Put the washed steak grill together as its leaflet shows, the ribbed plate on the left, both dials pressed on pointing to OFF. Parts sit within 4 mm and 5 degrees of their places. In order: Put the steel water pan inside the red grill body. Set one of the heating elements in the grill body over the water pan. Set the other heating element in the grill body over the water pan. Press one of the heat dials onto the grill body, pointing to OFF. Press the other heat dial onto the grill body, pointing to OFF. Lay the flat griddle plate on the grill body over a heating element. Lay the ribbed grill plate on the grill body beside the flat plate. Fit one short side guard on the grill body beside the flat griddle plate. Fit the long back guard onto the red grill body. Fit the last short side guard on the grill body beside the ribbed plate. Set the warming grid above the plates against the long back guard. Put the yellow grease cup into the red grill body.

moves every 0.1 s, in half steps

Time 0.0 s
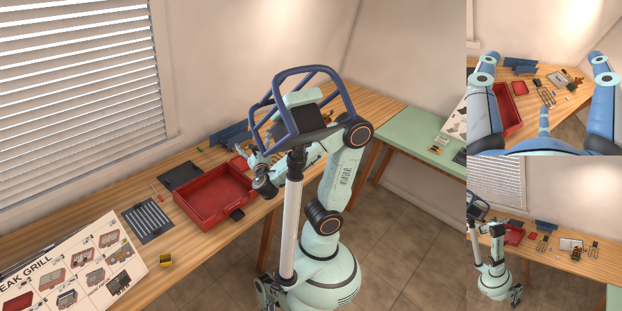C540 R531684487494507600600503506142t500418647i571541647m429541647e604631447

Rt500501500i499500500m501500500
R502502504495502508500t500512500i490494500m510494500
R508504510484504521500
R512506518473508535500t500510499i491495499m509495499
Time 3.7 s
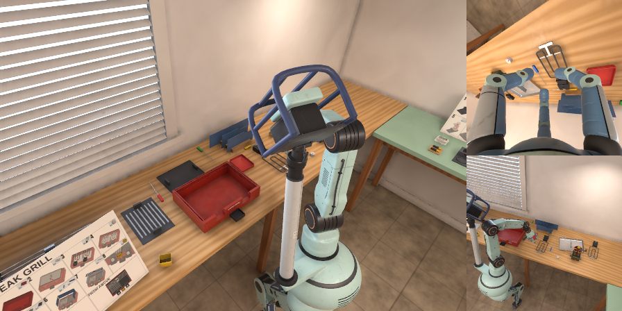C540 R584722536514593533403506523040t500472647i524514647m476514647e593630436

B500491511
B500488515
B500485517
B499482521
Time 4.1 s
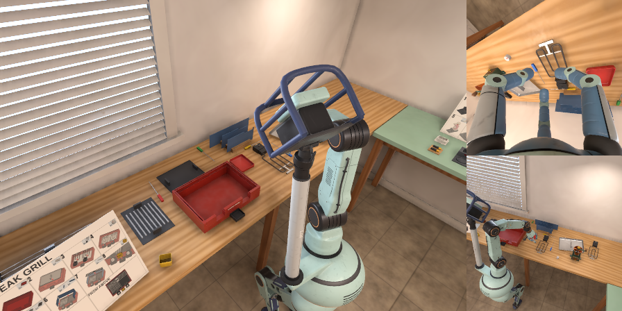C540 R584722537513593534402506519040t500472647i524514647m476514647e598630438

B499480524
B500478527
B500475530
B500473532
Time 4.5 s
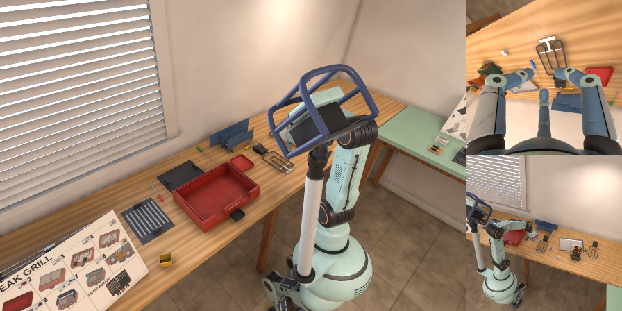C540 R584722540510593535401506512040t500472647i524514647m476514647e606630443

B500471534
B500468537
B500467539
B500466541
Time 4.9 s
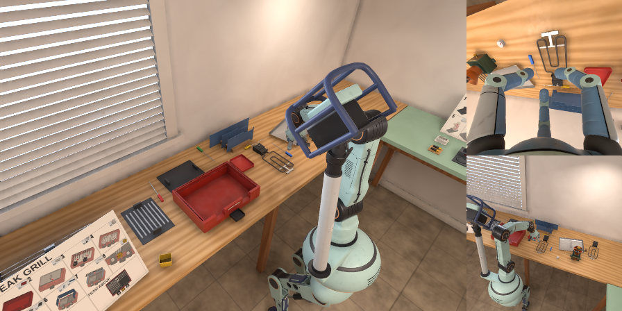C540 R585722546506593536400506500040t500472647i524514647m476514647e617630452

B500464542
B501463543
B501463544
B500462546
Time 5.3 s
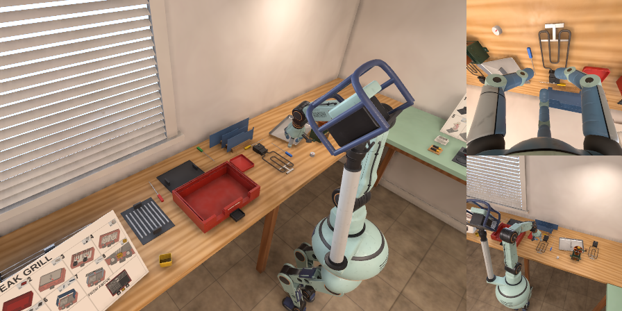C540 R585722552501593536401506486040t500472647i524514647m476514647e629630463

B500461547
B500460547
B501460546
B501461545
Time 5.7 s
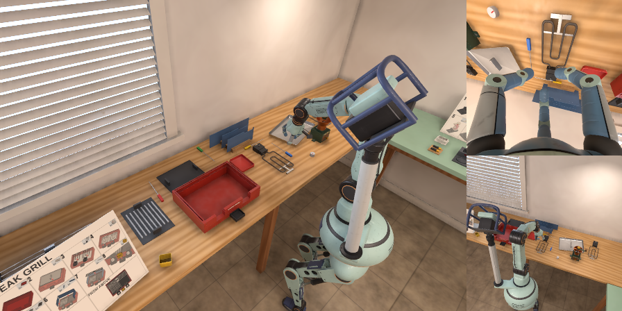C540 R584722559496593536404506472040t500472647i524514647m476514647e640630476

B501462546
B500463545
B500464543
B500464542
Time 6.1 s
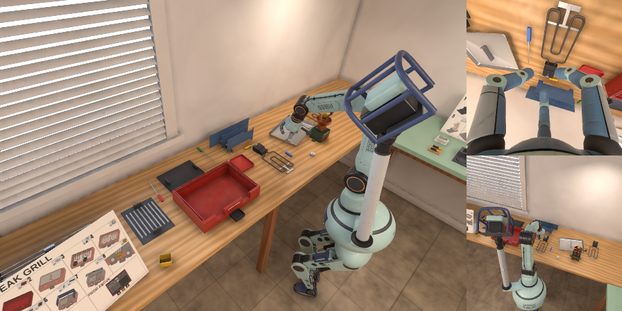C540 R581722564491593535409506459040t500472647i524514647m476514647e649630491

B500466540
B500467539
B500469537
B500471534
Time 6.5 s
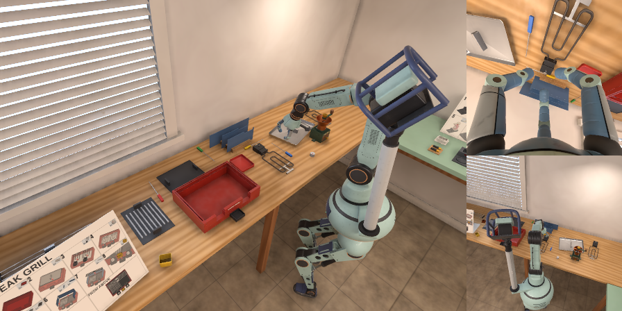C540 R579722569487593534414506449040t500472647i524514647m476514647e655630504

B500474531
B500476529
B500478526
B500481522
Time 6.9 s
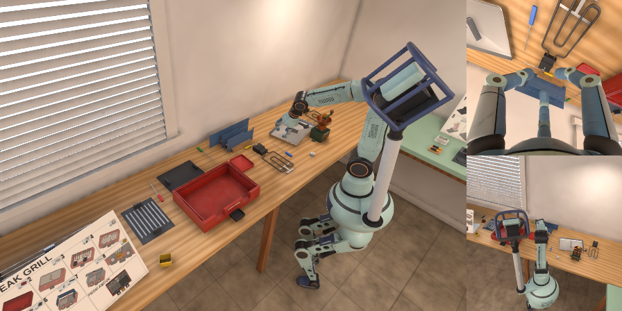C540 R577722573484593532419506441040t500472647i524514647m476514647e658630515

B500484519
B500487517
B499489513
B499492509
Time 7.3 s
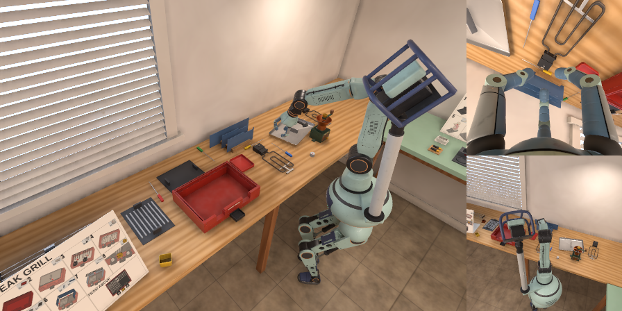C540 R575722575482593531422506437040t500472647i524514647m476514647e660630521

B500495506
hold
hold
hold
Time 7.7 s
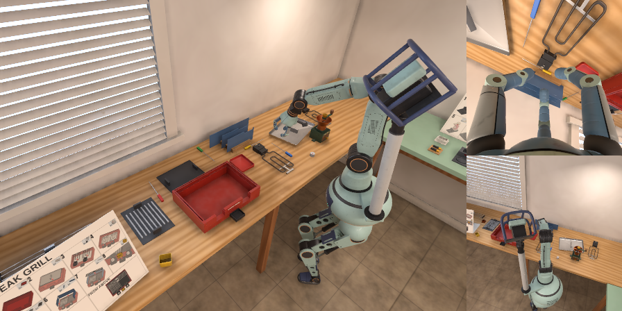C540 R575722575482593531423506436040t500472647i524514647m476514647e660630522

hold
hold
hold
hold
R504506517497516505500
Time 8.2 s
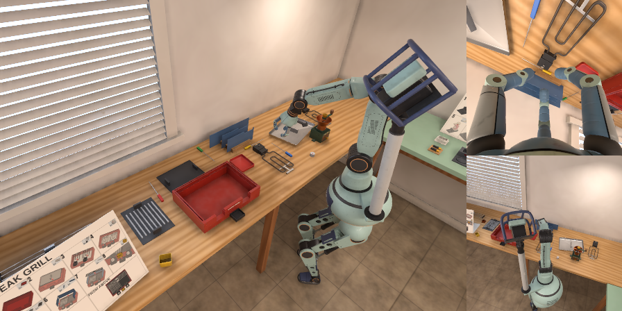C540 R575722575482593531423506436040t500472647i524514647m476514647e660630522

R508516536492532509500
R511524553487548513500
R514528564486560517500
R517528570486566517500
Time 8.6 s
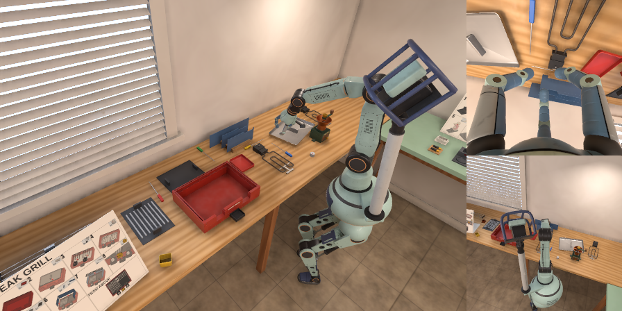C540 R577727585483594529406494466040t500472647i524514647m476514647e654631524

R519528570486568517500
R523528572487568516500
R526528571489570517500
R528526571489570517500
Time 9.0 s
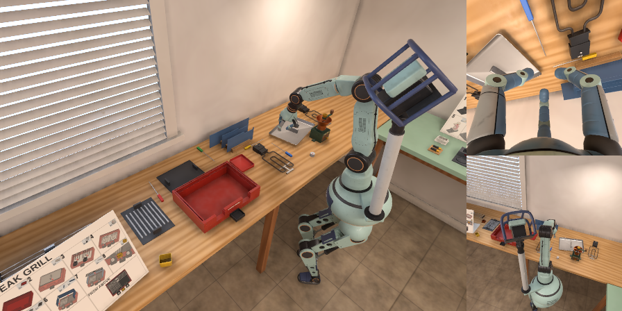C540 R582733601486595527404480520040t500472647i524514647m476514647e646632531

R531524570492568516500
R533526574492570516500
R533526574494570517500
R536528573496568517500
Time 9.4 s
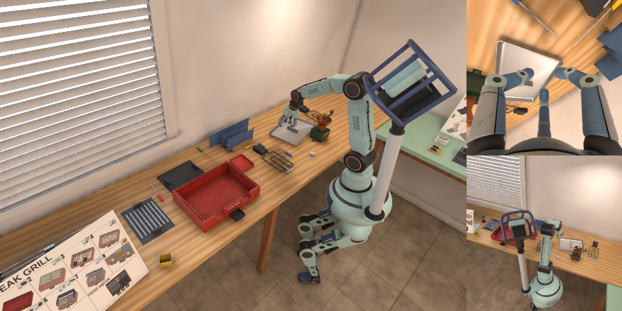C540 R589739617489596527430473566040t500472647i524514647m476514647e641635539

R537528576497568515500
R537530576495570511500
R533528574493570507500
R530526567488570500500
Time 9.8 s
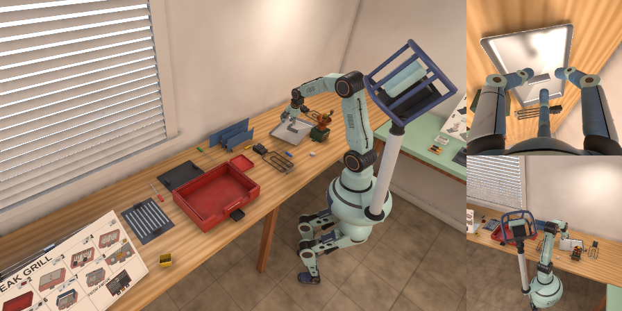C540 R597745634495596527477472593040t500472647i524514647m476514647e636639551

R528522561485568493500
R525522557483568486500
R523522553482566479500
R519522548485562476500
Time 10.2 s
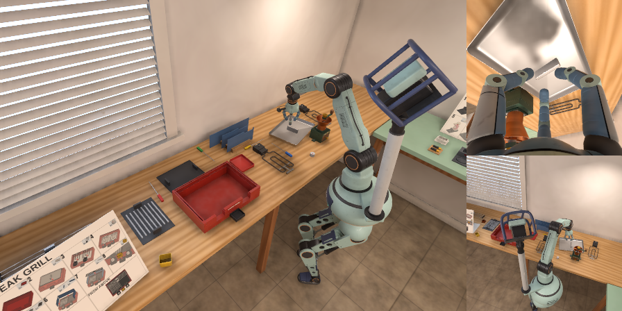C540 R604750646516598512524485596040t500472647i524514647m476514647e630650569

R517524540487556475500
R514526530491544477500
R509526520495528482500
R505518508497512491500
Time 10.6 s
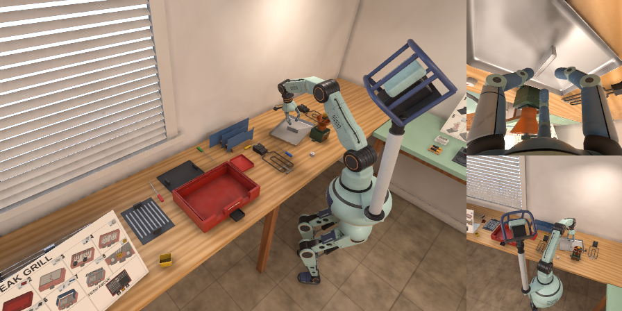C540 R607755652532595497551485585040t500472647i524514647m476514647e624665582

R502506501
hold
hold
R510514499500502500500
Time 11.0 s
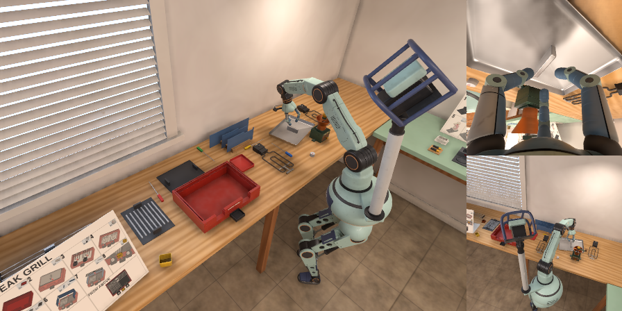C540 R607756652534594495553485583040t500472647i524514647m476514647e624666583

R520530499501506498500
R519544500
R510548499500502500500
R506544499
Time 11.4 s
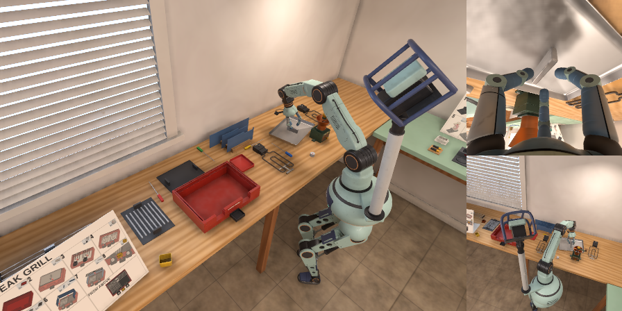C540 R611765652535594494555484582040t500472647i524514647m476514647e624668585

R501534498
R500518500
R499506502
hold
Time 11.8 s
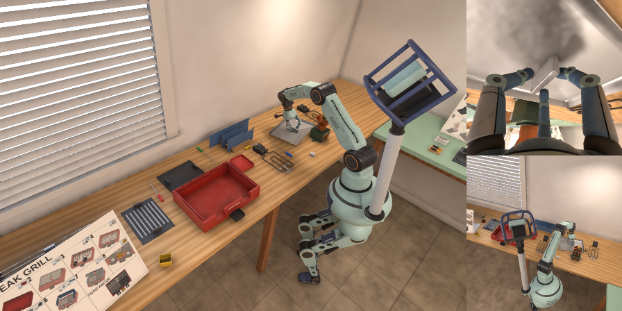C540 R611770652535594494556484582040t500472647i524514647m476514647e623670586

hold
Rt500505500i495497500m505497500
hold
Rt500505500i495497500m505497500
Rt500505500i495497500m505497500
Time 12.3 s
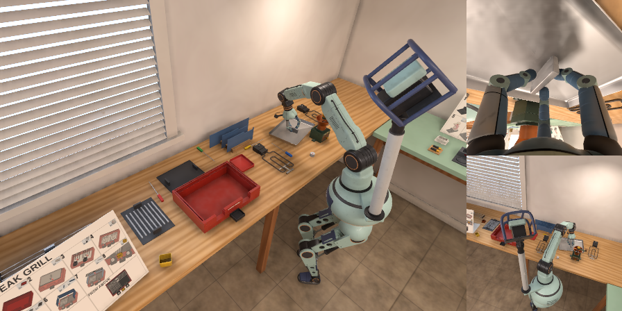C540 R611770652535594495555484582030t500477647i520512647m480511647e623670586

Rt500505500i495497500m505497500
Rt500505500i495497500m505497500
Rt500505500i495497500m505497500
Rt500505500i495497499m506496499
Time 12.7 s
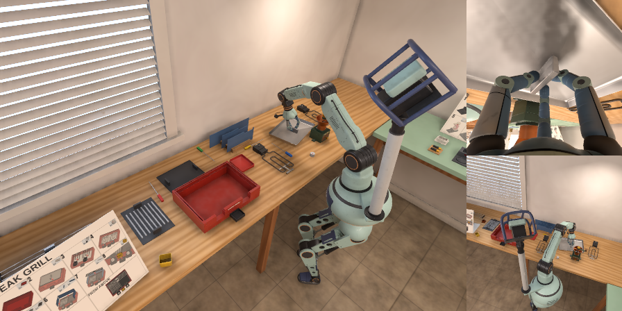C540 R611770652535594495555484582019t500483647i515509647m485509648e623670586

Rt500500499i500500499m506496499
Rt500507496i491494495m509493494
Rt500520489i477485484m523485483
Rt500530481i467479471m532479470
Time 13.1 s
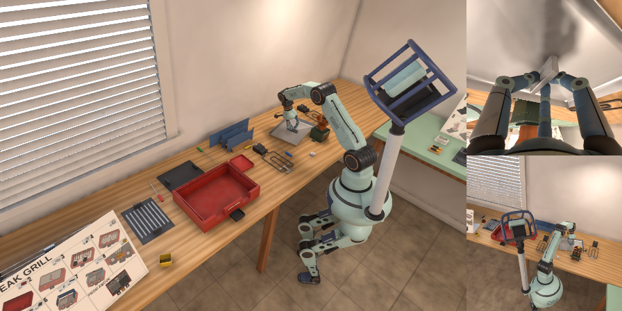C540 R611770652535594494555484582008t500484646i507507644m494507644e623670586

Rt500533477i471479471m528478471
Ri473479473m526478474
Ri473478473m525478474
Rt500531479m525477474
Ri474477473m524477474
hold
hold
hold
Rt500532478i475477474m523476475
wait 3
Ri476476475m522476476
hold
hold
R501478498t500532477i477476475m521475477
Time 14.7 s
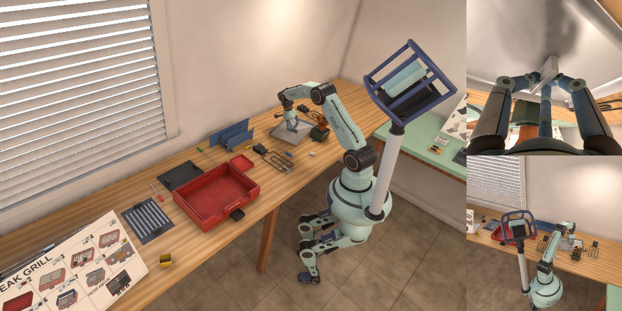C540 R611770652534594494556485582005t500485646i506506644m495507643e623670587

R499458497
R498450499
R500450500t500534476i478477476m519477478
R500466500
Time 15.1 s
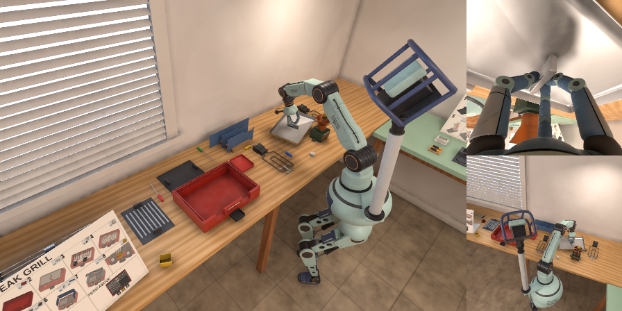C540 R611760652534594495555484582005t500484646i506505643m495505643e625666584

Ri479477477m518477479
hold
hold
Rt500535475i480476478m517476480
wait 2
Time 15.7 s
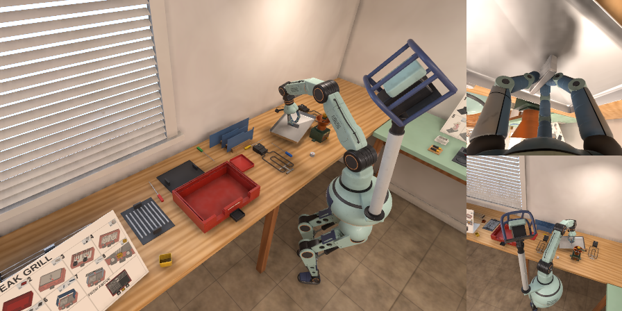C540 R611759652535594495555484582005t500484646i506505643m495505643e625666584

R500500500m516476481
Ri481476479
hold
Rt500535474i482476479m515476482
R498494496
